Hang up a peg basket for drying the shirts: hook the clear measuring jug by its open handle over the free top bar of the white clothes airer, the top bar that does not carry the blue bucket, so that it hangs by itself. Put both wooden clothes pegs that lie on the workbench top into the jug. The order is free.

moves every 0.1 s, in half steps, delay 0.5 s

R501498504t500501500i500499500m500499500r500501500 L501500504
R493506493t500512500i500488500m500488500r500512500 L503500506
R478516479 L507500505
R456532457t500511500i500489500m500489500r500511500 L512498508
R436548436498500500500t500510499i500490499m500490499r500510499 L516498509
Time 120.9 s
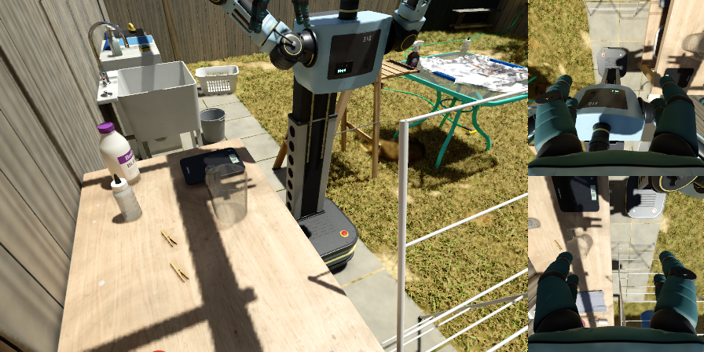C538 R508533446500600500593500538112t519434631i519566631m481566631r481434631e468514499 L579515462500600500408500462112t519566631i519434631m481434631r481566631e624499511

R419560419496498499500t500511500i500490500m500490500r500510500 L522498512
R407568411491496497500t500511500i500489500m500489500r500511500e470538479 L529500515
R403574409489496496500t500512500i500489500m500489500r500511500e473538484 L536500518
R401576410487496496500t500512500i500489500m500489500r500511500e475536486 L540500521
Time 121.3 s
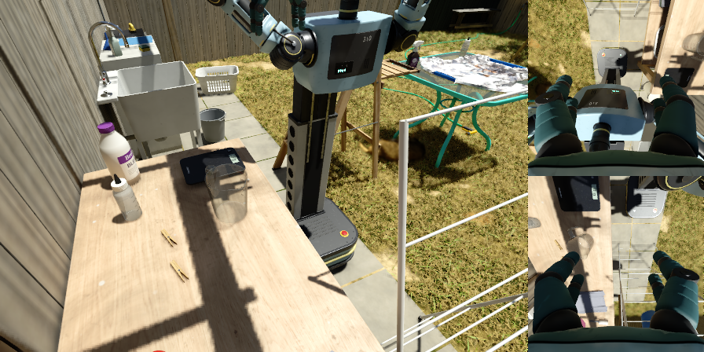C538 R506534444500600500592500538094t519445631i519556632m481556632r481444632e467515498 L580515462500600500408500462112t519566631i519434631m481434631r481566631e625499511

R399580412485494496500t500512500i500489500m500489500r500511500e481528487 L545498523
R397582412483494497500t500512500i500489500m500489500r500511500e483530485 L547498522
R395584413483494497500t500510500i500488500m500488500r500512500e480536479 L550500522
R396586415481494495500t500505500i500489500m500489500r500511500 L551500524
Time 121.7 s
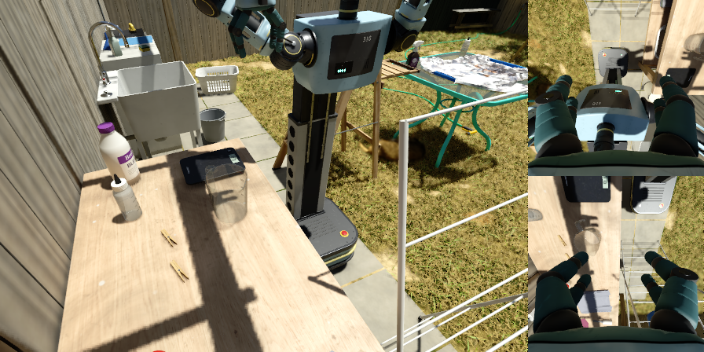C538 R492544430503600498592498539071t519457631i519545631m481545631r481456631e462521493 L583515464500600500408500462112t519566631i519434631m481434631r481566631e628498513

R396588419481494495500t500504500i500494500m500494500r500506500 L553500525
R397592423481494495500i500497499m500497499r500503499 L553498525
R398596428483494495500t500506499i500493498m500493498r500507498 L553498525
R397600433483494495500t500501500i500498500m500498500r500502500 L551498526
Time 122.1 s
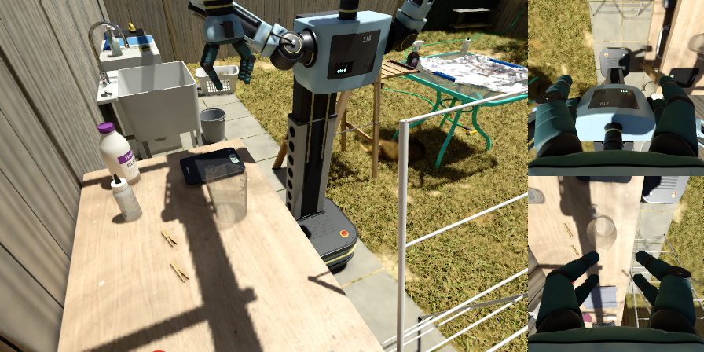C538 R476558414507599491591498542043t519472631i519532632m481532632r481468632e458526491 L590515467500600500408500462112t519566631i519434631m481434631r481566631e635497516

R397602435483494495500t500499500 L549500524e531506525
R396604437483494497500 L547500522e525504528
R398610441483494497500 L543500523e521502529
R405616445486496498500 L540498521e517502529
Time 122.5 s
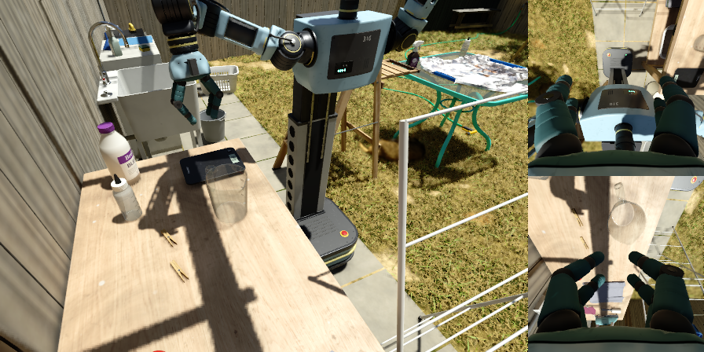C538 R458573400512598482589497546030t519478631i519524631m481524631r481476631e454534486 L599515470500600500408500462112t519566631i519434631m481434631r481566631e643497520

R421620455487496498500 L536500518e513500526
R441622466490498500500 L531500515e508500523
R462610480 L524500512e503500518
R480588489494500501500 L518498511e500500512
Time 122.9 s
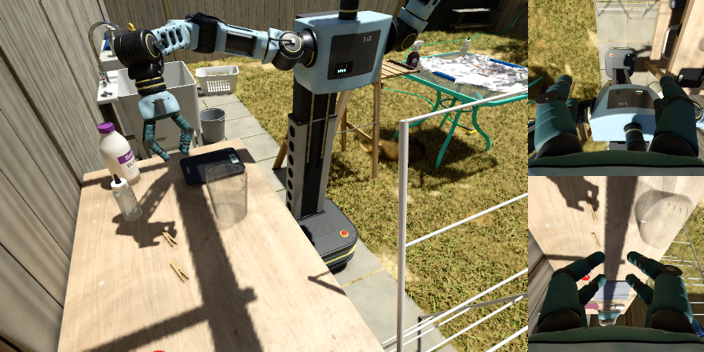C538 R441590389517595475587498550028t519478631i519522631m481522631r481478631e452543478 L607515473500600500408500462112t519566631i519434631m481434631r481566631e649498524

R491556497 Le499498506
R496528503
L503500506
hold
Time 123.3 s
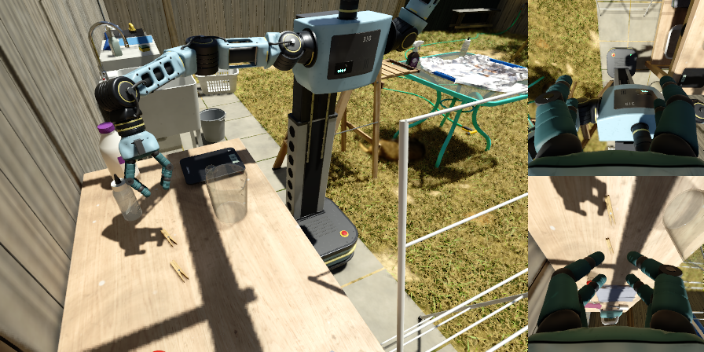C538 R429610381520593469585499552029t519477631i519522631m481522631r481477631e454555466 L613515476500600500407500462112t519566631i519434631m481434631r481566631e652499529

hold
hold
hold
L503500506
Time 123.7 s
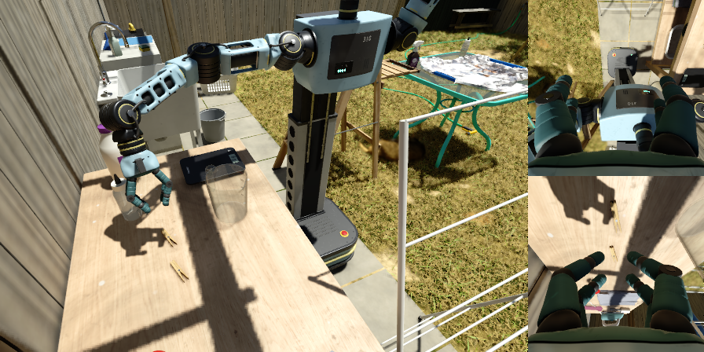C538 R427620380520593468585500552029t519477631i519522631m481522631r481477631e455560463 L614515476500600500408500462112t519566631i519434631m481434631r481566631e652498531

R503496506 L503498508
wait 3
L501500504
R501502504 L501506504
R503514504e502520498 L501518504e496516501
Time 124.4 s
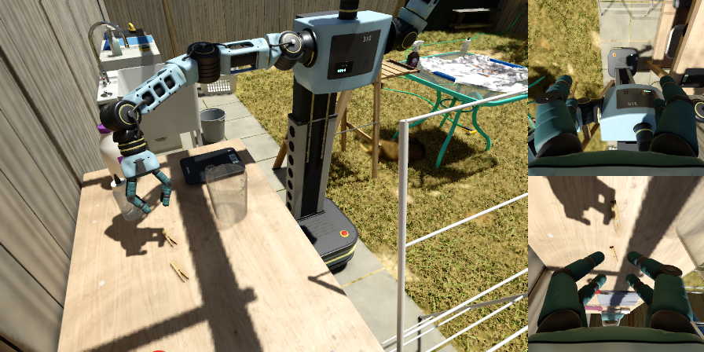C538 R427620380520593468585500552029t519477631i519522631m481523631r481477631e455560464 L614515477500600500408500462112t519566631i519434631m481434631r481566631e653498531

R503532504e502538498 L503534504e496534501
R503550504e502554498 L503550504e498548500
R500560502e501558496 L503560504e502554502
R500560502e501558496 L501562504e504554501
R503556504e502554498 L501558504e502554500
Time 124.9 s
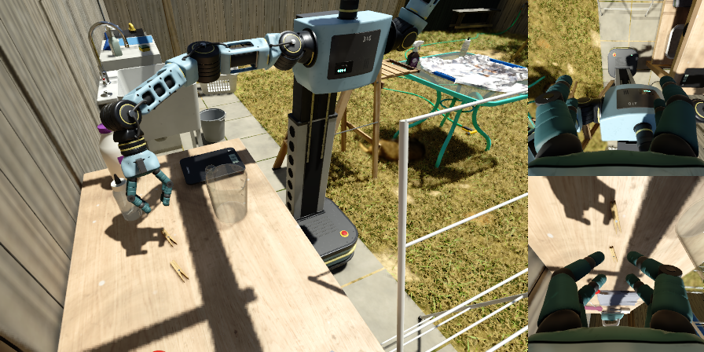C538 R427620380520593468585500552029t519477631i519522631m481523631r481477631e455559464 L614516477500600500408500462112t519566631i519434631m481434631r481566631e653499531

R503552504e502554498 L501554504e500552498
R503548504e500552498 L503550504e498552498
R501548504e502554498 L503550504e498552498
R501548504e500554498 L501550504e496552499
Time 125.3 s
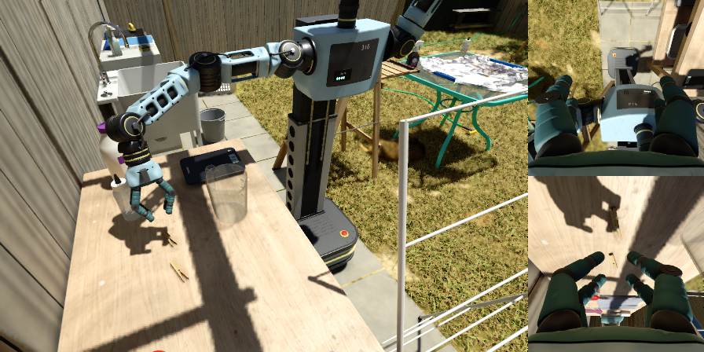C538 R427629380520593468585500552029t519477631i519522631m481523631r481477631e455566464 L614524477500600500408500462112t519566631i519434631m481434631r481566631e653505532

R501540504e500554500 L501542504e491550495
R503524504e500540500 L501526504e491538495
hold
hold
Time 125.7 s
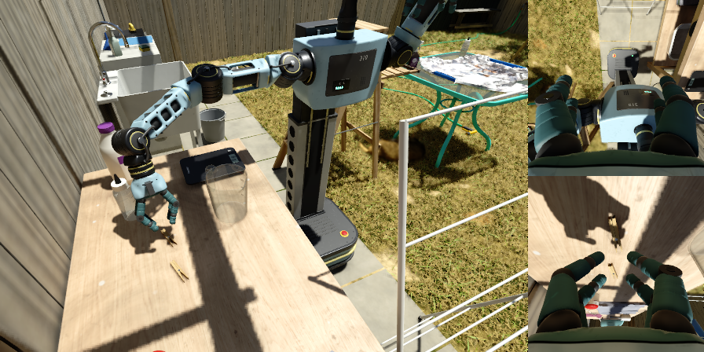C538 R427638380520593468585500552029t519477631i519522631m481523631r481477631e455575463 L614533477500600500408500462112t519566631i519434631m481434631r481566631e653514532

hold
hold
R500500502t500502499i500497499m500497499r500503499
R500504502t500505499i500492498m500492498r500508498
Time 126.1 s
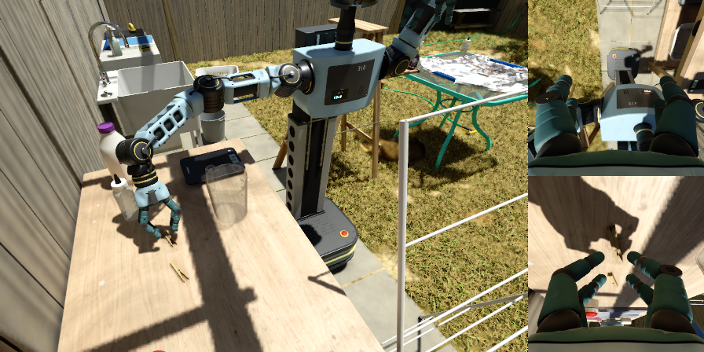C538 R427644380520593468585500552029t519477631i519522631m481523631r481477631e455584464 L614540477500600500408500462112t519566631i519434631m481434631r481566631e653522532

R500508502500498502500t500501500i500498500m500498500r500502500
R501510504t500503500i500494499m500494499r500506499
R501512504t500500501i500500501m500500501r500500501
R500512502500498500500t500504499i500494498m500494498r500506498
R500512502t500500501i500502501m500502501r500498501
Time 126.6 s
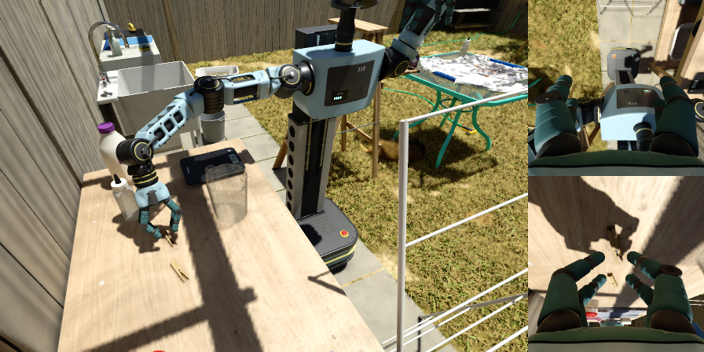C538 R427644380520593468585500552027t519478631i519521631m481521631r481479631e455584464 L614540477500600500408500462112t519566631i519434631m481434631r481566631e652523532

R500510502
R501510504t500498500
R501510504
R501510504
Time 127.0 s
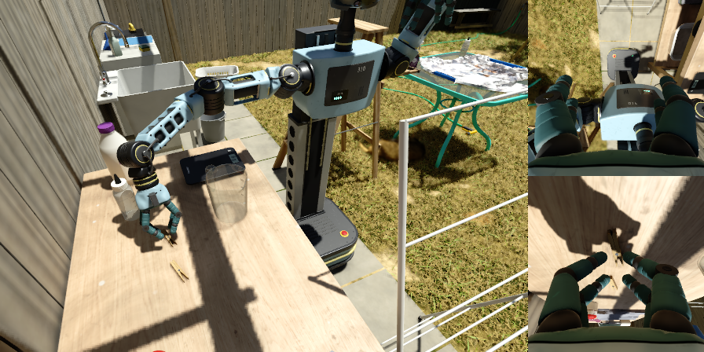C538 R427646380519593468585500553019t519481631i519517631m481517631r481483631e455585463 L614540477500600500408500462112t519566631i519434631m481434631r481566631e652523532

R501512504i500501500m500501500r500499500
R502512502
R502512502
R502510502
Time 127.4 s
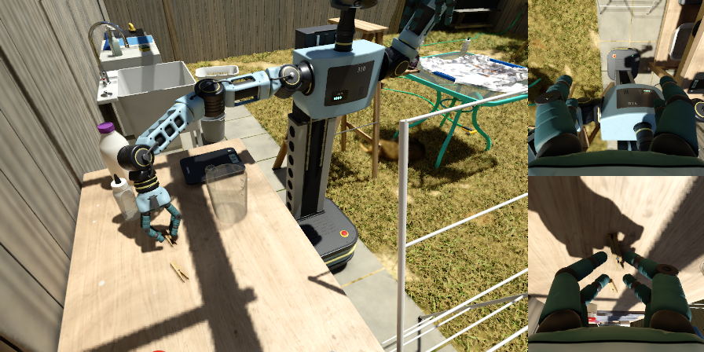C538 R427649380520593468584500553021t519481631i519518631m481518631r481482631e455586463 L614540477500600500408500462112t519566631i519434631m481434631r481566631e652523532

R503498504
hold
hold
hold
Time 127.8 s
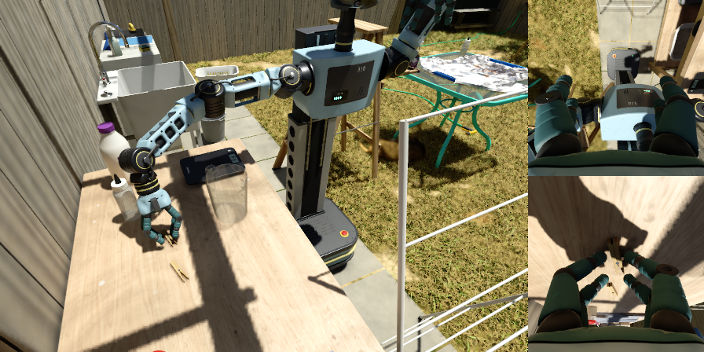C538 R427651380520593468585500553022t519481631i519519631m481519631r481481631e455587462 L614540477500600500408500462112t519566631i519434631m481434631r481566631e652523532

hold
hold
Rt500501501i500498501m500497500r500503500
R500500502t500504500i500495500m500494500r500506500
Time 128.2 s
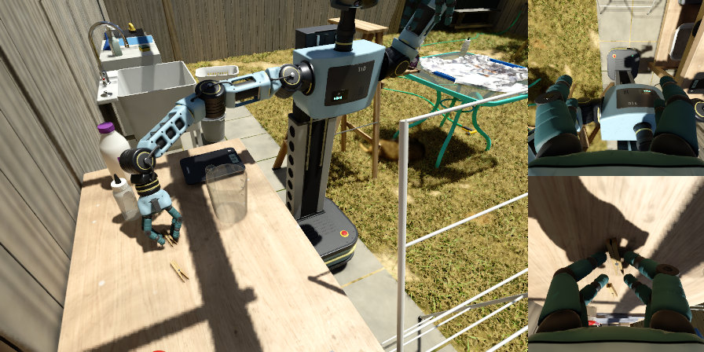C538 R427651380520593468585500553022t519481631i519518631m481519631r481481631e456587462 L614540477500600500408500462112t519566631i519434631m481434631r481566631e652523532

Rt500504500
Rt500505500i500494500m500495500r500505500
Rt500505500i500496500
Rt500502499i500495498m500495498r500505498
Rt500506498i500489496m500490496r500510496
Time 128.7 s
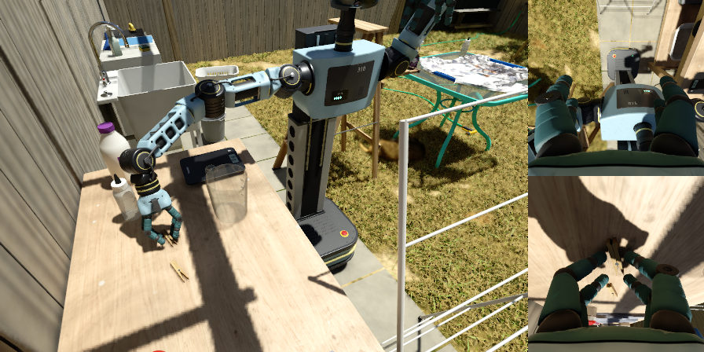C538 R427651380520593468585500553021t519481631i519518631m481518631r481482631e455587462 L614540477500600500408500462112t519566631i519434631m481434631r481566631e652523532

Rt500506497i500487495m500488495r500512495
R503488504t500503499i500494498m500496499r500504499
R505464507t500504499i500494498m500497499r500503499
R512434510502500502500t500502499i500497499m500499500r500501500
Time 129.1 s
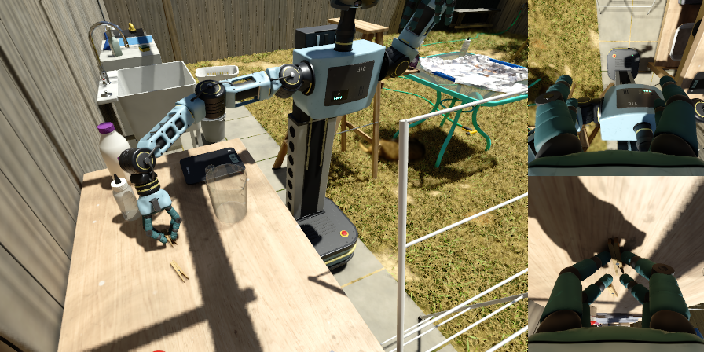C538 R427651380520593468585500553011t519487631i519514632m481512631r481488631e456587462 L615540477500600500408500462112t519566631i519434631m481434631r481566631e652523532

R521404515507500503500m500499500r500501500
R532388521511500506500
R539380524514500510500t500503499i500495498r500502499
R546382529516500511500t500504499i500494498m500497499r500503499
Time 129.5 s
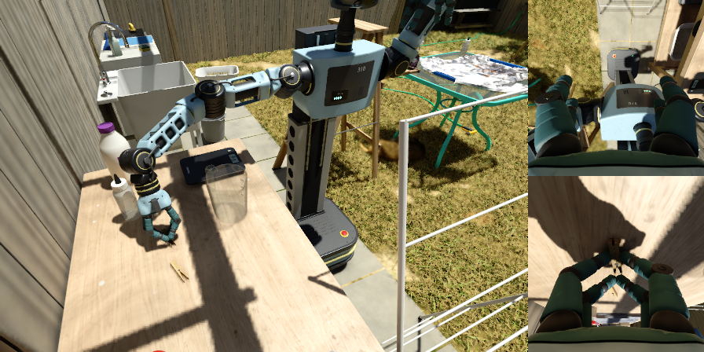C538 R427650380520593468585500553008t519487630i519512631m481507629r481493629e456587462 L614540477500600500408500462112t519566631i519434631m481434631r481566631e652523531

R552384531520500513500t500505498i500492497m500495498r500505498
R563394538522500512500i500491497r500505498
R575406546522500512500t500506498m500494497r500506497
R589426554522498512500i500490496e498476523
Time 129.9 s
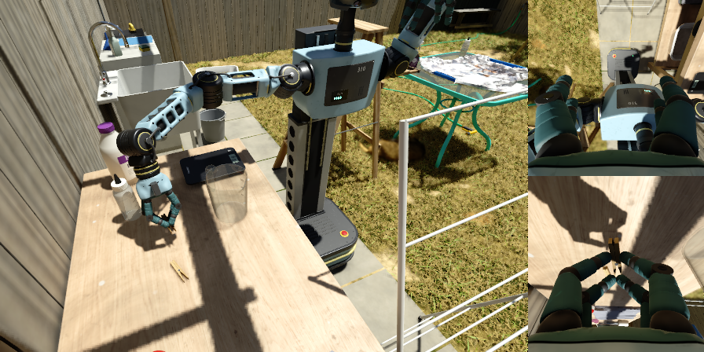C538 R430635382517594472585500553009t519487630i519512631m481507630r481493630e454581466 L614540477500600500408500462112t519566631i519434631m481434631r481566631e652523532

R598448562520498513500
R605470565520500511500i500491496
R607490567518500509500
R598502562516500507500
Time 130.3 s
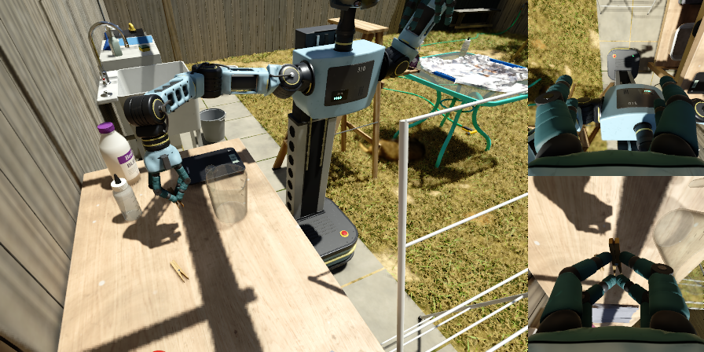C538 R439617387510598483585500553008t519487630i519512631m481506629r481494629e453575470 L614540477500600500408500462112t519566631i519434631m481434631r481566631e652523532

R580506551t500505498i500492497m500496498r500504498
R557506537
hold
hold
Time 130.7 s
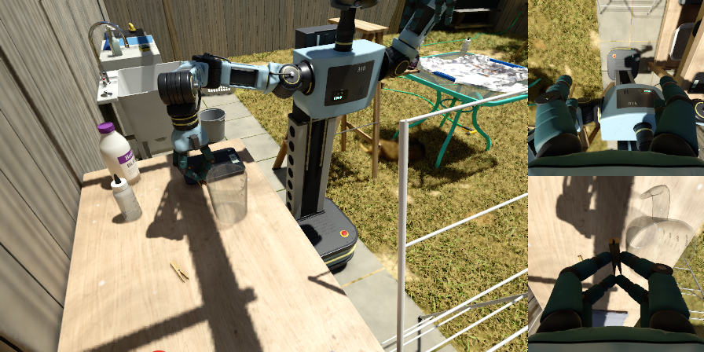C538 R455609397502600494585501553008t519488630i519512631m481506629r481494629e453570474 L614540477500600500408500462112t519566631i519434631m481434631r481566631e652523532

R505498505502500498500t500503499i500494498m500498499r500502499
R503498504t500502500i500496499m500499500r500500501
hold
R503502504m500499500r500501500
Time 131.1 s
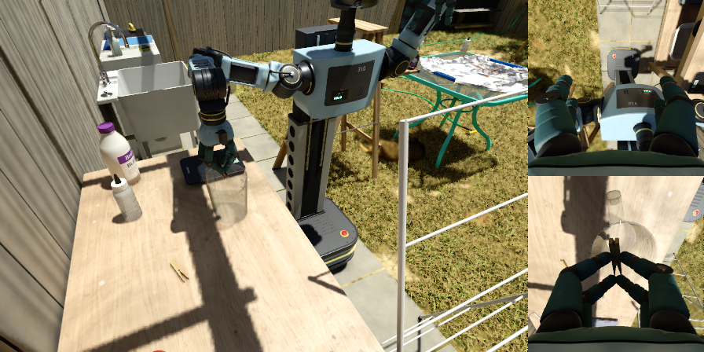C538 R467610404499600499584501553008t519488630i519512631m481506629r481494629e453566479 L614540477500600500408500462112t519566631i519434631m481434631r481566631e652523531

R505520503
R509540505
R509564505
R509576505r500501499
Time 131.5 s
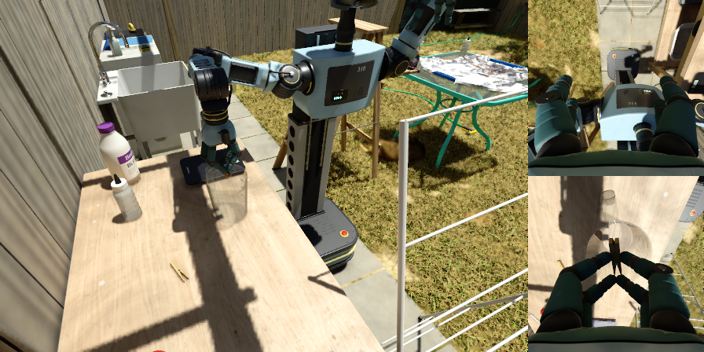C538 R468610405500600500584500554009t519487631i519512631m481507629r481493630e453566479 L614540477500600500408500462112t519566631i519434631m481434631r481566631e652523532

R505574503t500502499i500497499m500500499r500500499
R503560504t500501499i500498499m500501500r500499500
R503538504t500501500i500499500m500500501r500500501
Rt500499500i500501500m500501500r500499500
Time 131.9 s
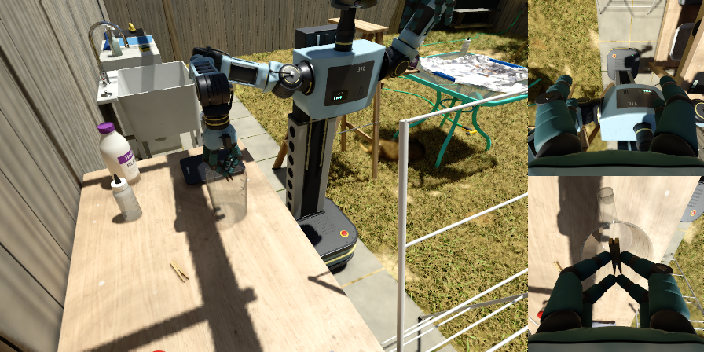C538 R469614405500600500584500554009t519487631i519512631m481507630r481493630e453566479 L614540477500600500408500462112t519566631i519434631m481434631r481566631e652523532

Rt500497500i500503500m500503500r500497500
Rt500496500i500504500m500504500r500496500
Rt500497500m500506500r500494500
Rt500499500m500506501r500494501
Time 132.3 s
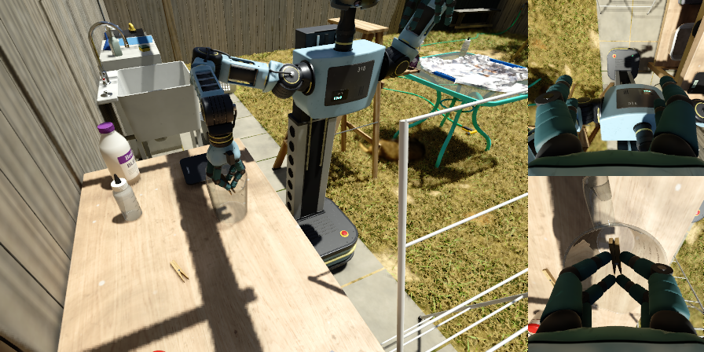C538 R470626405500600500584500554009t519487631i519512631m481508630r481492630e452567479 L614540477500600500408500462112t519566631i519434631m481434631r481566631e652523532

hold
Rm500503501r500497501
hold
hold
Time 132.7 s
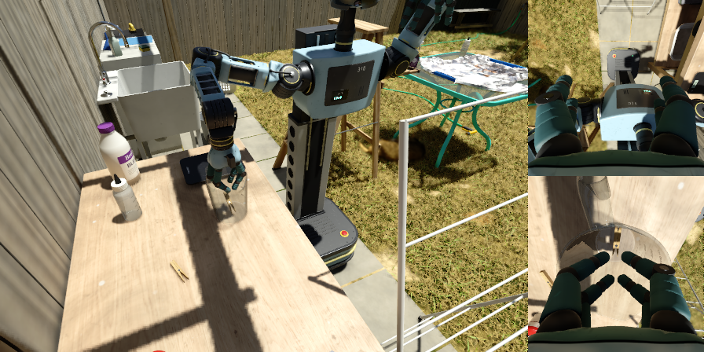C538 R470627405500600500584500554016t519483631i519515631m481510630r481489630e452567479 L614540477500600500408500462112t519566631i519434631m481434631r481566631e652523532

R500472502m500501500r500499500
R498442500t500495500i500506500m500507500r500493500
R492412487e501510484
R483400471t500495500
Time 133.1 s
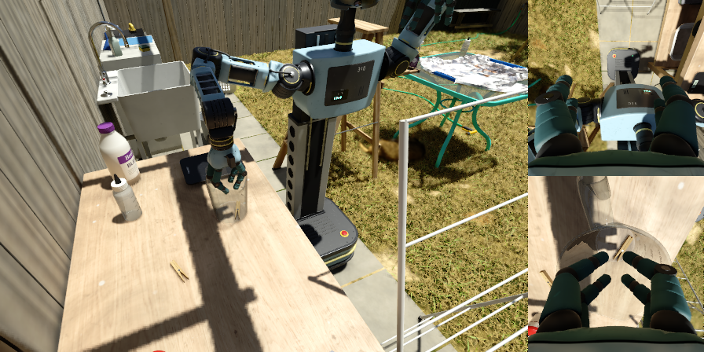C538 R470627405500600500584500554017t519483631i519517631m481515631r481484631e452567479 L614540477500600500408500462112t519566631i519434631m481434631r481566631e652523532

R465420439498500500500
R452450409496502499500
R435482394487506494500
R428508391478514488500
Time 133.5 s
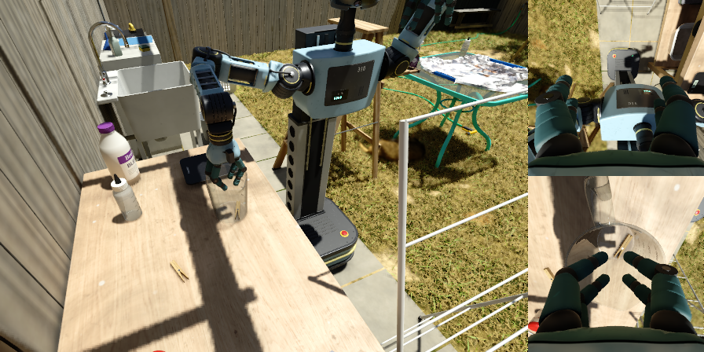C538 R470622405500600500585500553022t519481631i519519632m481519631r481481631e452566480 L614540477500600500408500462112t519566631i519434631m481434631r481566631e652523532

R429528397471518485500e543592419
R438538399465520484500e533546445
R445550406461520486500
R448564412459520487500
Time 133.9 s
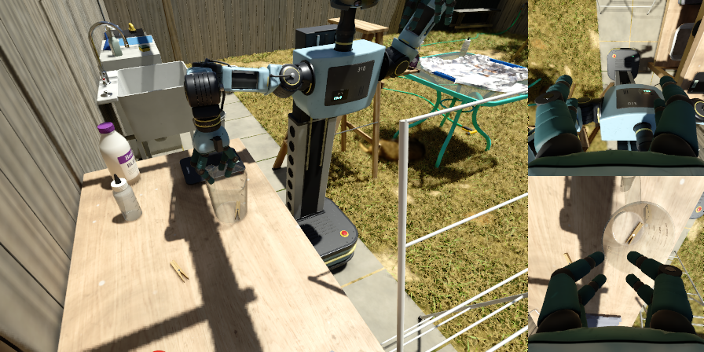C538 R464609393500600498584501554029t519477631i519523631m481523631r481477631e454573470 L614540477500600500408500462112t519566631i519434631m481434631r481566631e652523531

R449582419459520485500
R452596425459520485500
R456606433461520486500
R461610442465518488500
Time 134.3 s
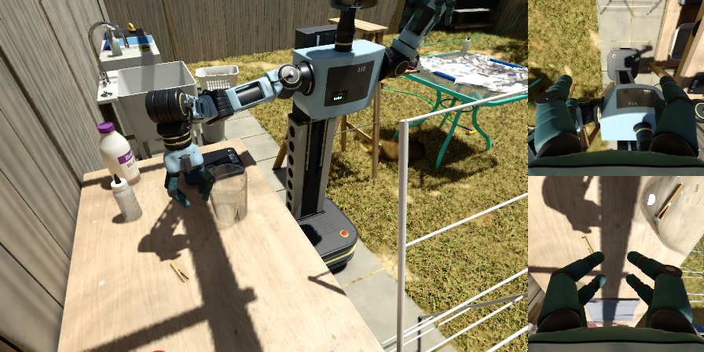C538 R452613375510598482589500546029t519477631i519523631m481523631r481477631e460590455 L614540477500600500407500462112t519566631i519434631m481434631r481566631e652523532

R470598458476512492500
R479578471485508496500
R489550484
hold
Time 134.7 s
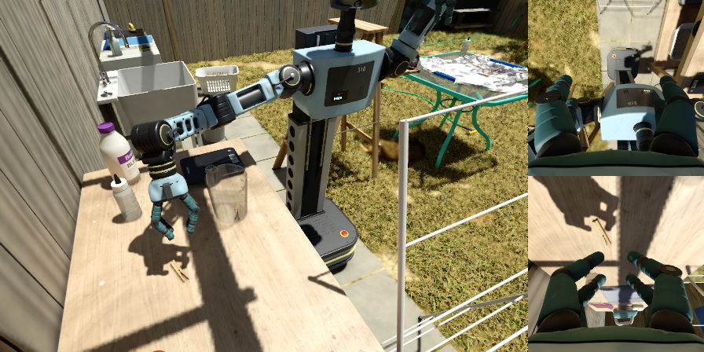C538 R445627361516590460593500536029t519477631i519523631m481523631r481477631e461594454 L614540477500600500408500462112t519566631i519434631m481434631r481566631e652523532

hold
hold
hold
hold
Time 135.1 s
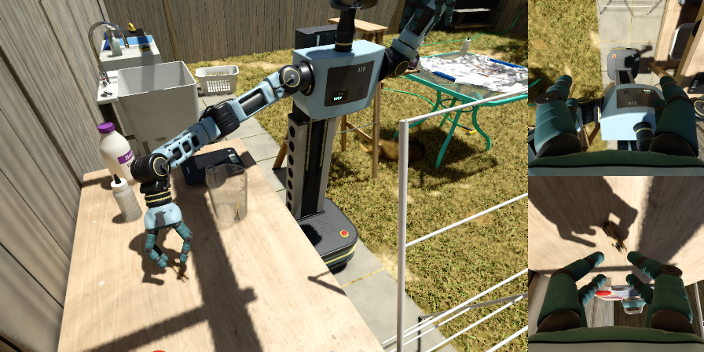C538 R440643354517583448595499530029t519477631i519523631m481523631r481477631e464601452 L614540477500600500408500462112t519566631i519434631m481434631r481566631e652523532

R503500504t500502500i500496499m500497499r500503499
R503502506t500505499i500491497m500492498r500508498
R503504506t500501500i500497499m500498500r500503500
R503506506t500504499i500493498m500494499r500506499
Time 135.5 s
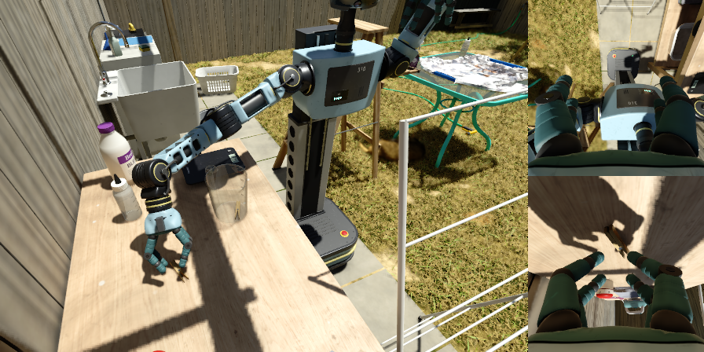C538 R439645353516583447596500529029t519477631i519523631m481523631r481477631e465602451 L614540477500600500408500462112t519566631i519434631m481434631r481566631e652523532

R503508508t500500501i500503501m500502501r500498501
R503508508498498500500
R501508506
R503508506t500499500
R503510504
